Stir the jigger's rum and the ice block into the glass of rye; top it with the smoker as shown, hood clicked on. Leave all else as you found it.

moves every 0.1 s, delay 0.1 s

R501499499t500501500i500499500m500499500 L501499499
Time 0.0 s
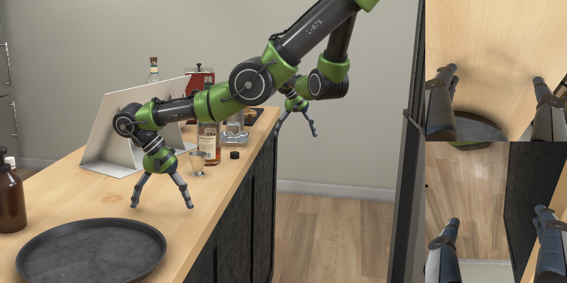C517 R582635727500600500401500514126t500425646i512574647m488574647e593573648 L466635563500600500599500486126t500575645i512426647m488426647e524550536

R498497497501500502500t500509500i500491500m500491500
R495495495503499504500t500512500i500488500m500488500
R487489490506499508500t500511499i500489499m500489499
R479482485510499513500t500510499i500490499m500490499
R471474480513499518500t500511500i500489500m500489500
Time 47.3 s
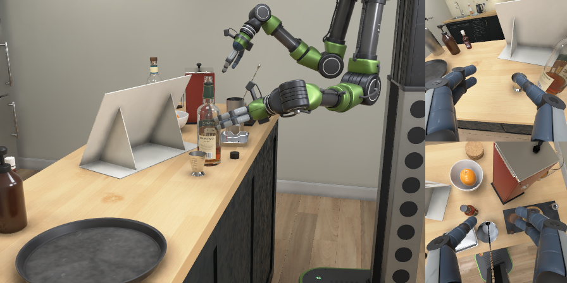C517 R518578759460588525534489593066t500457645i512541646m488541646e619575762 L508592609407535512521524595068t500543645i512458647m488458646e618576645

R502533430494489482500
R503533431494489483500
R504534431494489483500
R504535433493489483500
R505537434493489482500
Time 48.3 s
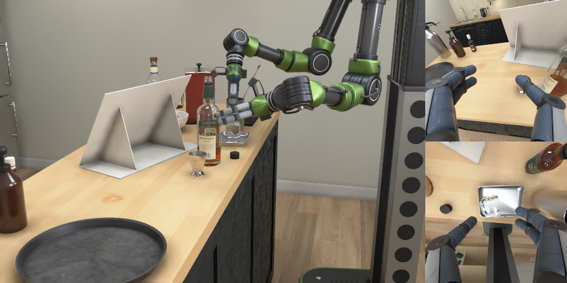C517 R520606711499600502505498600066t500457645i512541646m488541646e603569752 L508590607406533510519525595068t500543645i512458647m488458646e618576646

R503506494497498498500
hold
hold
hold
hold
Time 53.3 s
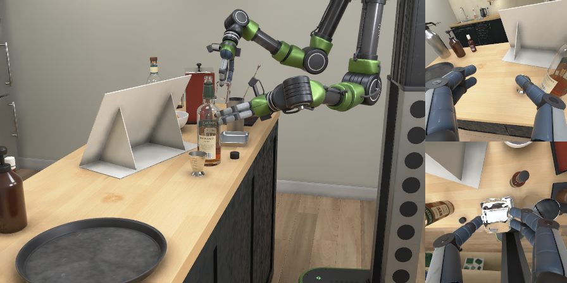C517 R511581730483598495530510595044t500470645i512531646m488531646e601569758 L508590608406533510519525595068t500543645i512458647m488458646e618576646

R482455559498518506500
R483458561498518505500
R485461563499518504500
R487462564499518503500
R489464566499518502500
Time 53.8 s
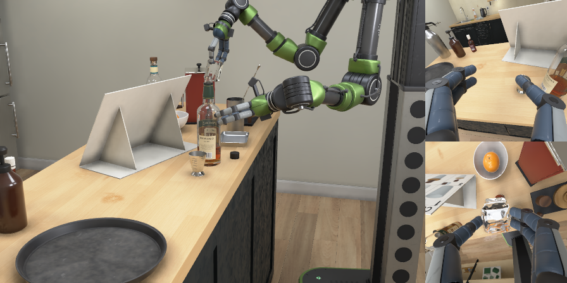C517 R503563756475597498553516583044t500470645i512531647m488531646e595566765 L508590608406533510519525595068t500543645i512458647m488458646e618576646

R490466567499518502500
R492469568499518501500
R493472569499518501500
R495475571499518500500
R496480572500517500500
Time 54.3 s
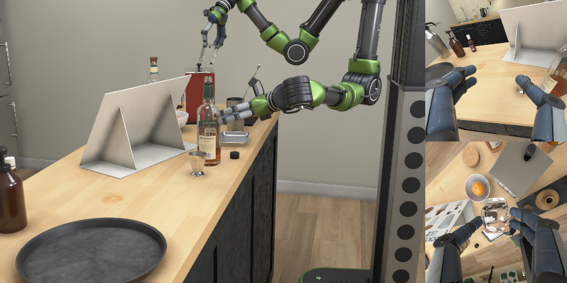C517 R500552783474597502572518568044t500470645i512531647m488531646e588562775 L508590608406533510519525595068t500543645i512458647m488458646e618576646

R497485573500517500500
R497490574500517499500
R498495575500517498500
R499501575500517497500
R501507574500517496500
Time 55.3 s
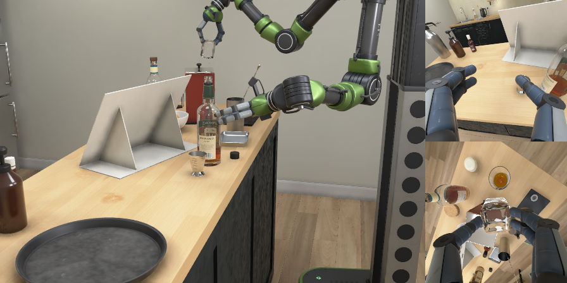C517 R500562836488599507595509529044t500470645i512531647m488531646e585553796 L508590608406533510519526595068t500543645i512458647m488458646e618576646

R505566522495514492500
R505566508494512492500
R505561500494511493500
R505548495495508495500
R504534495497506497500
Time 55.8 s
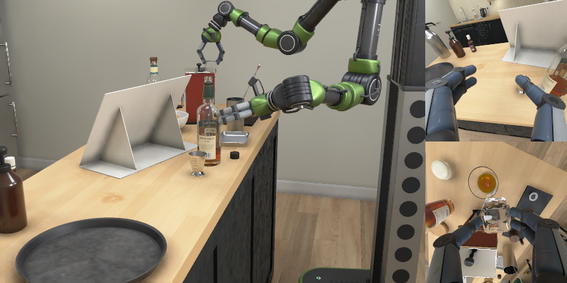C517 R502586839498600500599501514044t500470645i512531647m488531646e588556795 L508590608406533510519526595068t500543645i512458647m488458646e618576646

R503518496499503498500
Rt500526491i500476493
hold
R501500499
hold
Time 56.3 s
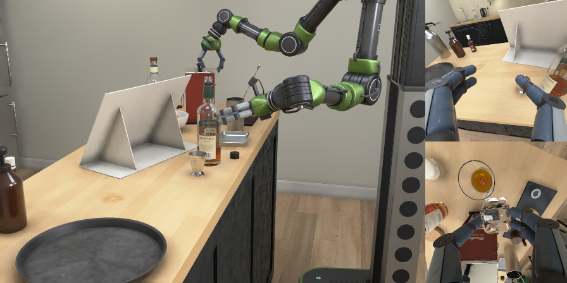C517 R502590838500600500599500512044t500470645i512530646m488531646e589557794 L508590608406533510519526595068t500543645i512458647m488458646e618576646

hold
hold
hold
hold
R501498499
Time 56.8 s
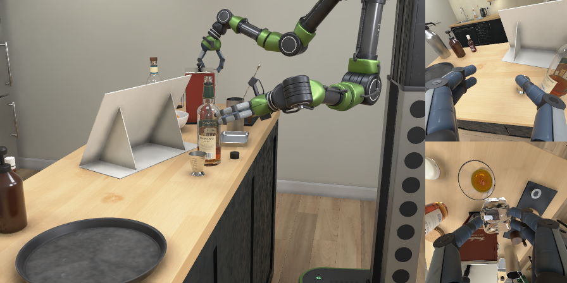C517 R502590838500600500599500512044t500470645i512530646m488531646e589557794 L508590608406533510519526595068t500543645i512458647m488458646e618576646

R501498498
hold
hold
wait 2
R498498504
R493499509
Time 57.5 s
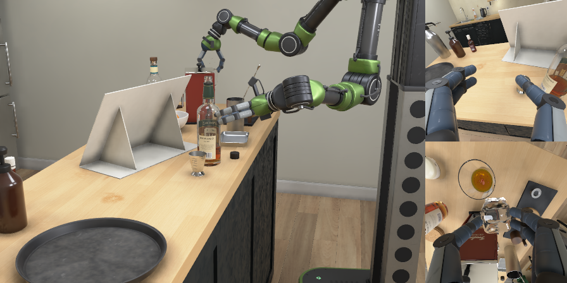C517 R502590838500600500599500512044t500470645i512530646m488531646e589557794 L508590608406533510519526595068t500543645i512458647m488458646e618576646

R484499518
R476500526
R470501532
R470504534
R478512526
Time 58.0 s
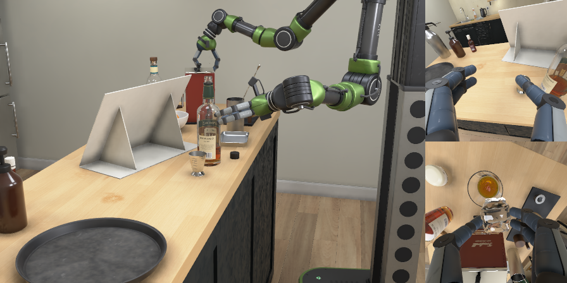C517 R494590846500600500599500512044t500470645i512530646m488531646e581547801 L508590608406533510519526595068t500543645i512458647m488458646e618576646

R487521516
R495529506500500501500
R499533501
R501534499
R501533499
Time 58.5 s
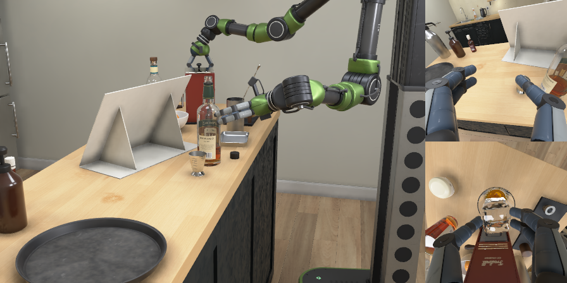C517 R489601852500600499599500512044t500470645i512530646m488531646e578542804 L508590608406533510519526595068t500543645i512458647m488458646e618576646

R501527499
R501521499
R502515499
R502511499
hold
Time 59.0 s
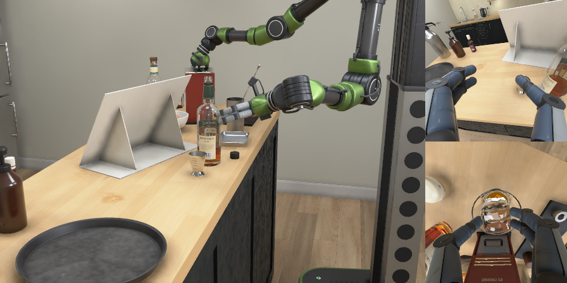C517 R489610852500600499599500512044t500470645i512530646m488531646e577541805 L508590608406533510519526595068t500543645i512458647m488458646e618576646

hold
hold
hold
R501499499t500520494i500482495m500482495
Rt500507499i500494499m500494499
Rt500499500i500501500m500501500
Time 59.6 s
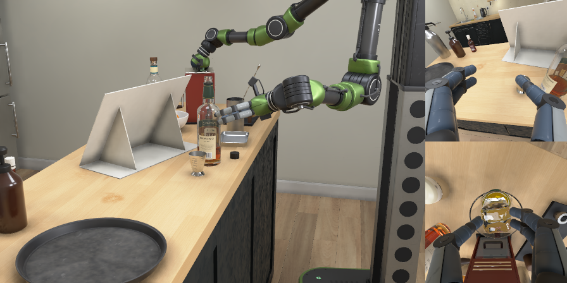C517 R489612852500600499599500512044t500470645i512531647m488531646e577540805 L508590608406533510519526595068t500543645i512458647m488458646e618576646

Rt500498500i500502500m500502500
Rt500498500i500502500m500502500
hold
Rt500498500i500502500
Rm500501500
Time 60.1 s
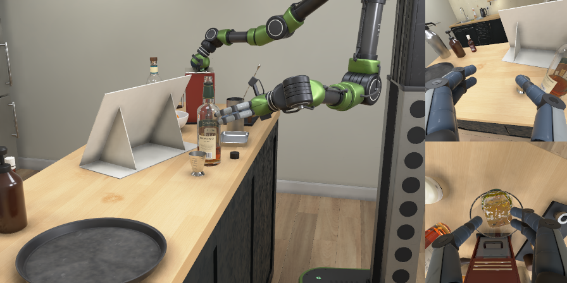C517 R489612852500600500599500512049t500467645i512533647m488533646e577540805 L508590608406533510519526595068t500543645i512458647m488458646e618576646

Rt500499500
hold
Rt500499501
hold
hold
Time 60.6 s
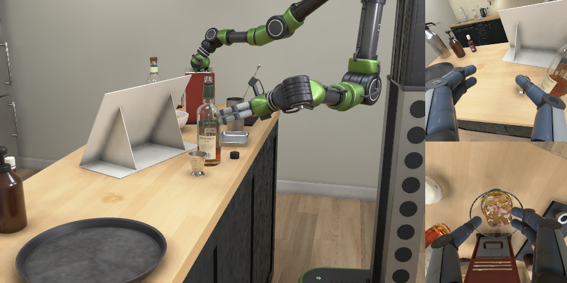C517 R489612852500600500599500512051t500466645i512534647m488533646e577540805 L508590608406533510519526595068t500543645i512458647m488458646e618576646

R501493500t500499500
R501485499
R503472498500499500500
R505461496500498501500
R512452488499494504500
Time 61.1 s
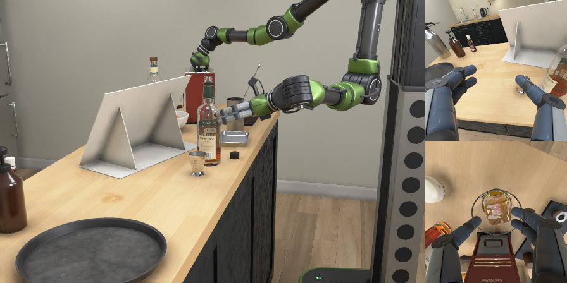C517 R489605852499600500599501513052t500465645i512534647m488534646e578542804 L508590608406533510519526595068t500543645i512458647m488458646e618576646

R520447480498490506500
R528444472497486509500
R533444466496484510500
R536447460496483510500
R538452455496482510500
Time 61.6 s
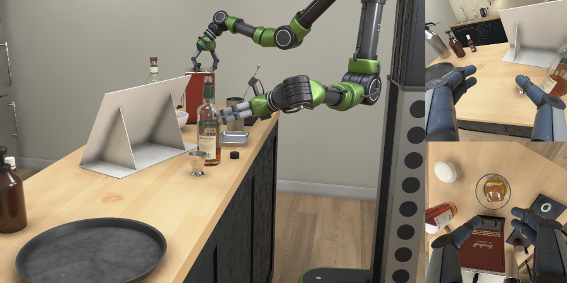C517 R497587843490599497596511527052t500465645i512534647m488534646e588554799 L508590608406533510519526595068t500543645i512458647m488458646e618576646

R538459449497481510500
R539466444497481509500
R538473440497481509500
R538478437497481508500
R538483436498482508500
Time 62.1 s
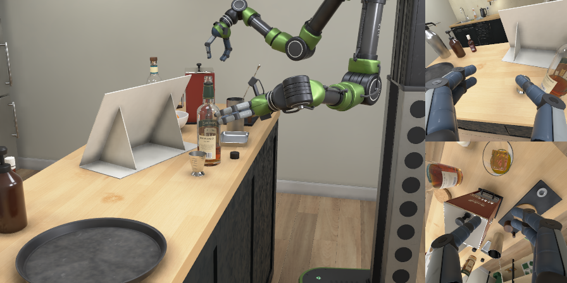C517 R510572823478597490584524548052t500465645i512534647m488534646e600564790 L508590608406533510519526595068t500543645i512458647m488458646e618576646

R538485435498482508500
R538487435498482507500
R537488434498481507500
R537490434498481507500
R537491434498482507500
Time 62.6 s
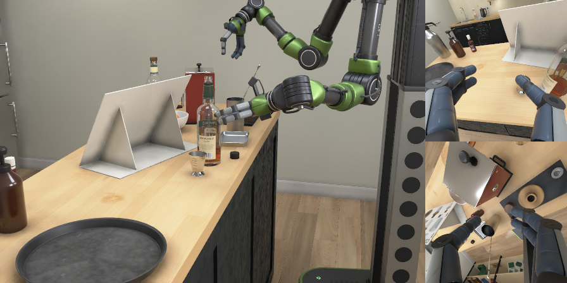C517 R524566797471594483568533566052t500465645i512534647m488534646e611571779 L508590608406533510519526595068t500543645i512458647m488458646e618576646

R538491435497482507500
R539492435497482507500
R539493435497481506500
R539494436498481506500
R537495440498483506500
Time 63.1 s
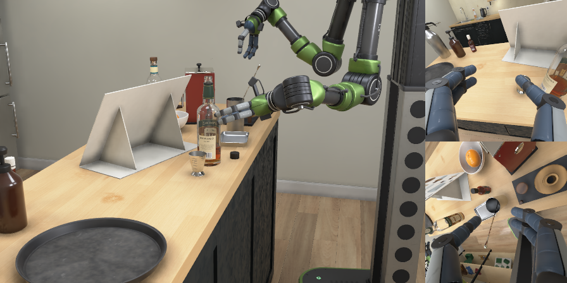C517 R539563769468591473544540580052t500465645i512534647m488534646e624575769 L508590608406533510519526595068t500543645i512458647m488458646e618576646

R534497446498484505500
R527498458498488504500
R520499471498491503500
R512499484
hold
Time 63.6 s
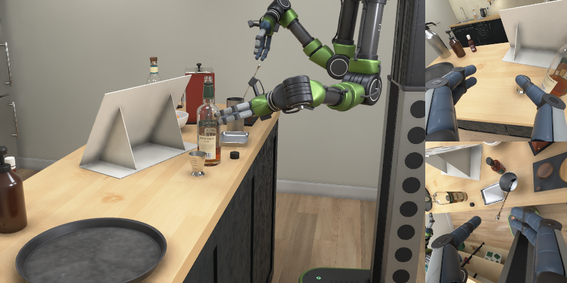C517 R549562753468589467530543585052t500465645i512534647m488534646e633576763 L508590608406533510519525595068t500543645i512458647m488458646e618576646

hold
hold
hold
hold
hold
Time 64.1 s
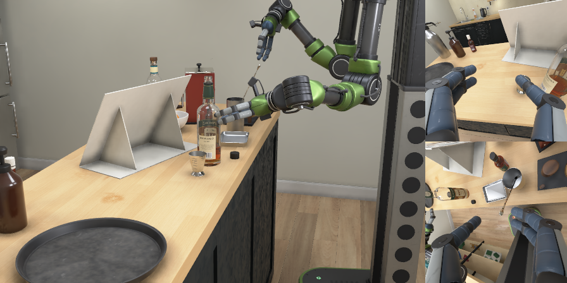C517 R549562752468588466528544585052t500465645i512534647m488534646e634576763 L508590608406533510519525595068t500543645i512458647m488458646e618576646

R502501501
hold
hold
hold
hold
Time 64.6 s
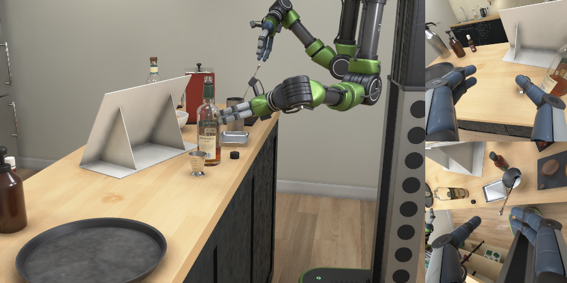C517 R549563752468588466528544585052t500465645i512534647m488534646e634576763 L508590608406533510519525595068t500543645i512458647m488458646e618576646

R500503499t500508500i500495500m500495500
R500508498t500510500
R498515496500499501500t500505500i500495500m500495500
R497520495t500504500i500495500m500495500
R496521494i500495500m500495500
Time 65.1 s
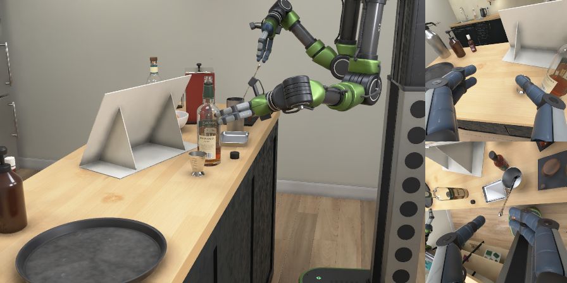C517 R549565752468588465528544586039t500472646i512529647m488529647e637576762 L508590608406533510519525595068t500543645i512458647m488458646e618576646

R496521493499500501500t500503500i500498500m500499500
R496517494t500511497i500492498m500493498
R496514494t500504499i500497499m500497499
Rt500498500i500499500m500499500
R499505498i500502501
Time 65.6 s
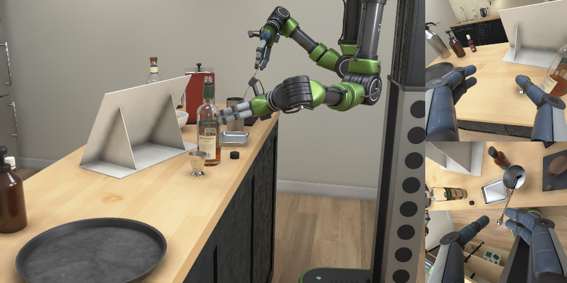C517 R547573749467588465527545585025t500480644i512522645m488522645e640576761 L508590608406533510519525595068t500543645i512458647m488458646e618576646

Rt500496501
Rm500501501
hold
hold
Rt500505500i500495500m500495500
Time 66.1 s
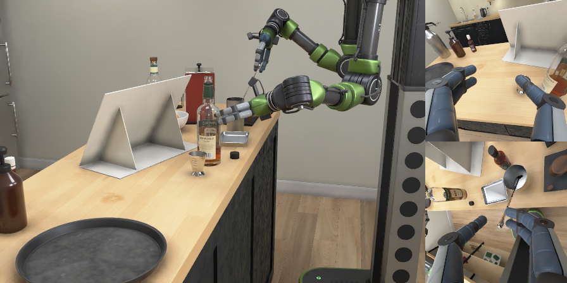C517 R546573749467588465527545585032t500475645i512524646m488524647e641576761 L508590608406533510519525595068t500543645i512458647m488458646e618576646

hold
Rm500495500
Rt500505500i500495500m500495500
Ri500496500m500495500
Rt500504500i500495500m500495500
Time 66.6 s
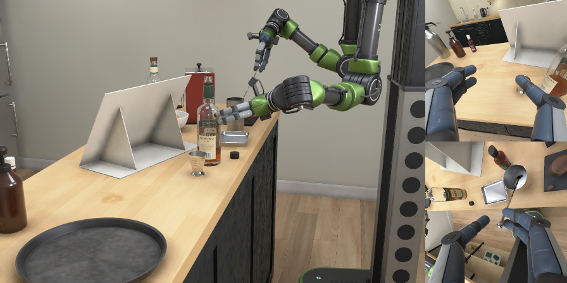C517 R546573749467588465527545585019t500482645i512518646m488518647e641576761 L508590608406533510519525595068t500543645i512458647m488458646e618576646

Rt500505500i500495500m500495500
Ri500495500m500495500
Rt500505500i500495500m500495500
Rt500505500i500495500m500494500
Rt500505500i500495500m500494500
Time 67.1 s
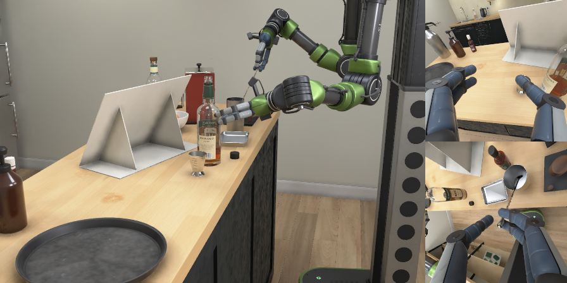C517 R546573749467588465527545585003t500489645i512510647m488510647e641576761 L508590608406533510519525595068t500543645i512458647m488458646e618576646

Rt500505500i500495500m500494500
Rt500501500i500499500m500498500
Rt500504498i500497498m500496498
Rt500507497i500494498m500494497
Rt500508497i500493498m500493497
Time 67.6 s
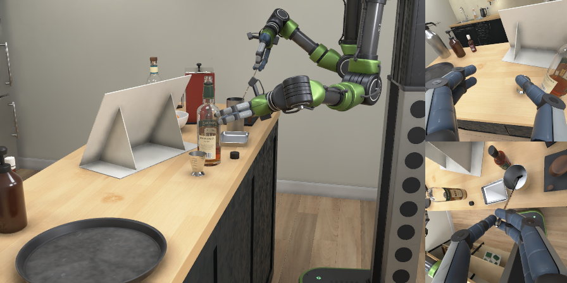C517 R546573749467588465527545585000t500495644i512505645m488504646e641576761 L508590608406533510519525595068t500543645i512458647m488458646e618576646

hold
hold
Rt500506497
R499498501
R494496502500500499500
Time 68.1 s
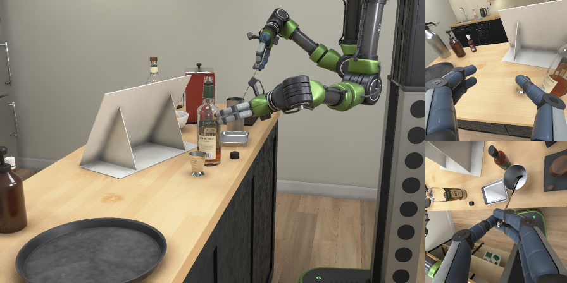C517 R546573749467588465527545585000t500496644i512504646m488503646e640576761 L508590608406533510519525595068t500543645i512458647m488458646e618576646

R486493504500500497500
R476490506499500495500
R467487507499500493500
R462485508498500493500
R460485509498500492500
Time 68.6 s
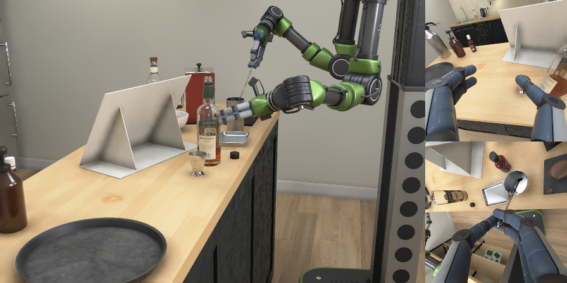C517 R539570750472589464530544585000t500496644i512504646m488503646e626576765 L508590608406533510519525595068t500543645i512458647m488458646e618576646

R460487509498500492500
R461488509499500492500
R461489509499500493500
R468483507499500494500
R479473505t500503499i500497499m500497499
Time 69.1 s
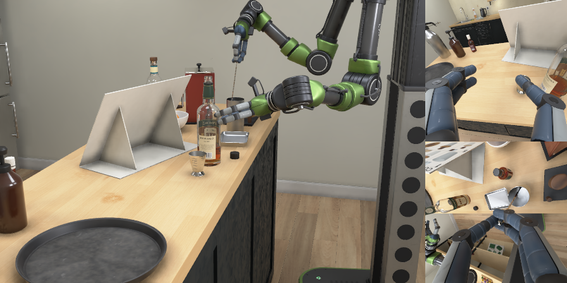C517 R522565754482591462534542584000t500496644i512504646m488503646e606571771 L508590608406533510519525595068t500543645i512458647m488458646e618576646

R491468502t500502499i500499499m500498499
R498470501t500505498i500496498m500495498
R501478500t500506497i500495497m500494497
Ri500495498
Rt500506497
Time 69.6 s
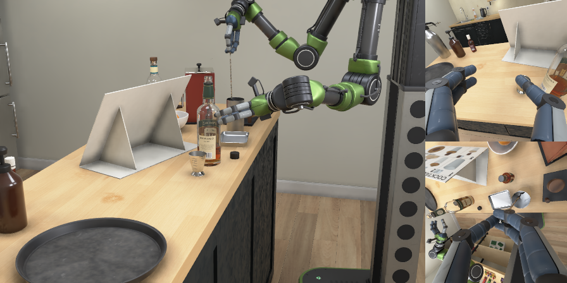C517 R519556755484591461535542584000t500496644i512504646m488503646e598567773 L508590608406533510519525595068t500543645i512458647m488458646e618576646

R501498501
Rm500495498
hold
hold
R502493500
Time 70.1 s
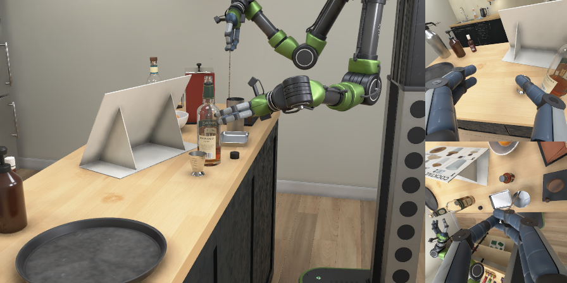C517 R519555755484591461535542584000t500496644i512504646m488503646e598567773 L508590608406533510519525595068t500543645i512458647m488458646e618576646

R502485500
R501469500
R501454500
R501440501
R501434501
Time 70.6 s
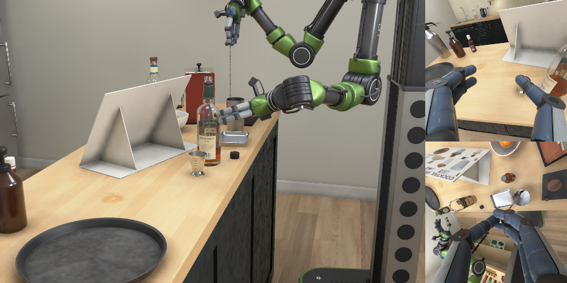C517 R519544755483591461535542584000t500496644i512504646m488503646e591563775 L508590608406533510519525595068t500543645i512458647m488458646e618576646

R501440504499502500500
R501452507499503500500
R501468513498505499500
R500481519498507499500
R499490528498509498500
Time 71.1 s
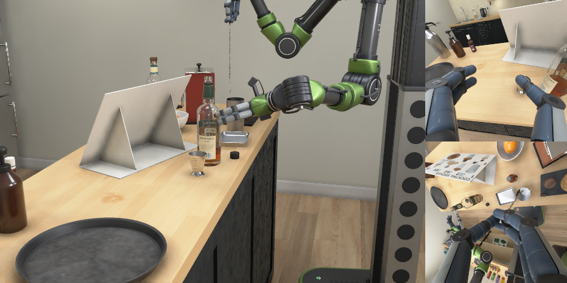C517 R519526758482590461539543581000t500496644i512504646m488503646e580555780 L508590608406533510519525595068t500543645i512458647m488458646e618576646

R498495535498512498500
R497498544498514498500
R497499550498517497500
R496500558499518497500
R495500564500520496500
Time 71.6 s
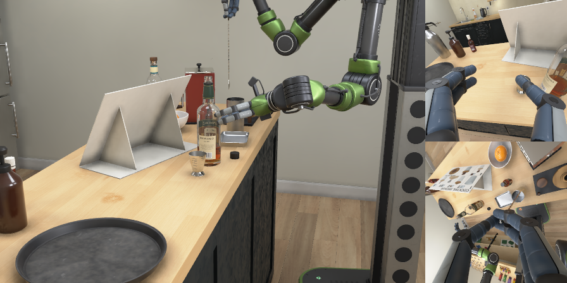C517 R517525774478590462555544571000t500496644i512504646m488503646e582554788 L508590608406533510519525595068t500543645i512458647m488458646e618576646

R494499569501520496500
R492499571502521496500
R491499573503520496500
R489500573504520497500
R486500572505519498500
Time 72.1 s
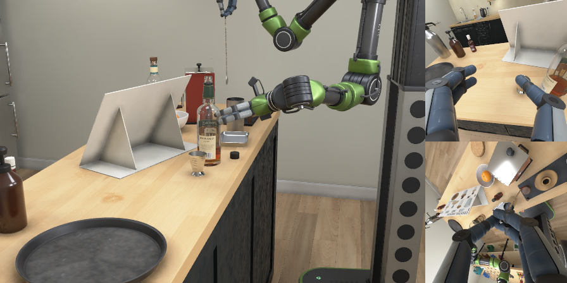C517 R514525799474592469573539556000t500496644i512504646m488503646e583550799 L508590608406533510519526595068t500543645i512458647m488458646e618576646

R483501571505518499500
R479501569505518500500
R475502568505518500500
R471503566504518502500
R469503563504517503500
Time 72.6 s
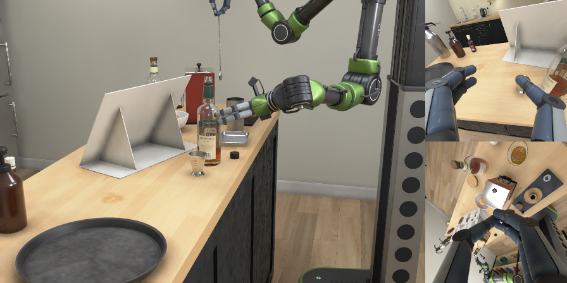C517 R506526827470593480585536539000t500496644i512504646m488503646e582543808 L508590608406533510519526595068t500543645i512458647m488458646e618576646

R468504558503516504500
R468504553502516504500
R469505547502514504500
R471506541501513504500
R475507533501511504500
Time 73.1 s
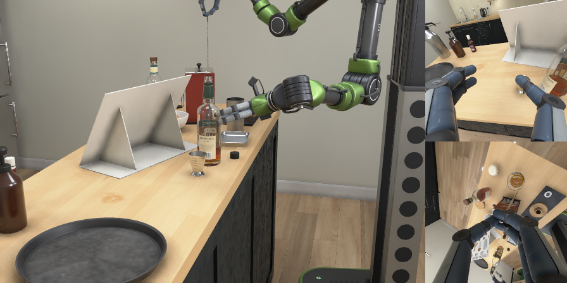C517 R494528849463592489590538521000t500496644i512504646m488503646e580536814 L508590608406533510519526595068t500543645i512458647m488458646e618576646

R479509526501509504500
R483511519501507504500
R488512514501505503500
R492511509
R496508505
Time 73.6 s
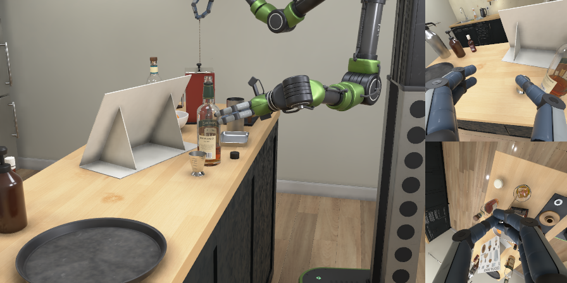C517 R486532859459591494590542512000t500496644i512504646m488503646e579535815 L508590608406533510519526595068t500543645i512458647m488458646e618576646

hold
hold
hold
hold
R501499499500501500500
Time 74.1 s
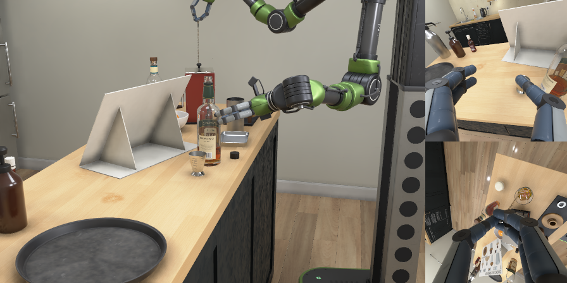C517 R485534860458591495590542511000t500496644i512504646m488503646e580535815 L508590608406533510519526595068t500543645i512458647m488458646e618576646

hold
hold
hold
hold
hold
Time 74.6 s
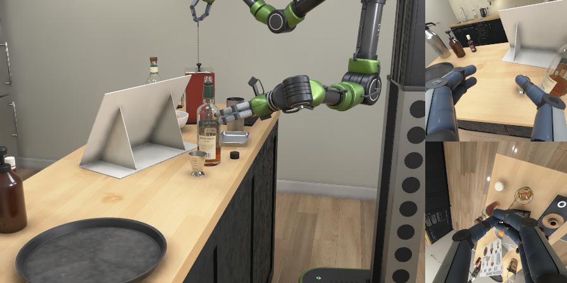C517 R485534860458591495590542510000t500496644i512504646m488503646e579535815 L508590608406533510519526595068t500543645i512458647m488458646e618576646

R501498498
hold
hold
hold
hold
